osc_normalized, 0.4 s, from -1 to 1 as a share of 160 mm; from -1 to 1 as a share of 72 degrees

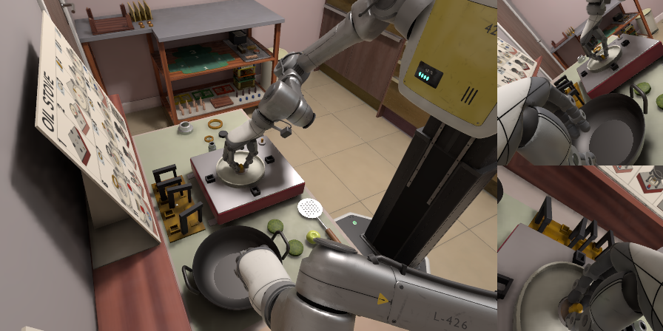R 534 -229 86, 0 -1 -100, 97 -25 0, 11, tips 16 35 134, 26 63 135, 6 63 135, -11 46 60. L 666 142 158, 0 -20 -98, 0 98 -20, 26, tips 15 -30 134, 25 -71 135, 7 -72 135, -11 -43 71. Base. Camera 799 350 699, -32 -64 -69, -90 44 1

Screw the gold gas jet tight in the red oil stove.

[-0.001, -0.003, -0.001, -0.002, 0.003, 0.566, 0.58, -0.005, -0.028, 0.000, 0.000, 0.033, -0.003, 0.000, 0.038, -0.002, 0.000, -0.014, 0.043, 0.000, -0.003, 0.001, 0.000, 0.000, 0.000, 0.50, 0.000, 0.000, 0.000, 0.000, 0.000, 0.000, 0.000, 0.000, 0.000, 0.000, 0.000, 0.000, 0.000, 0.000, 0.000]
